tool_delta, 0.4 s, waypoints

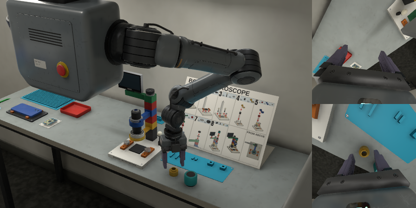R 51 865 1234, 1 100 0, 98 -1 19, 58. L -251 677 1653, 0 100 0, 1 0 -100, 94. Base. Camera 914, -1 44 90, 100 2 0

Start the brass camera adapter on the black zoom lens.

R500500537500501500500 L500499500 B500500500
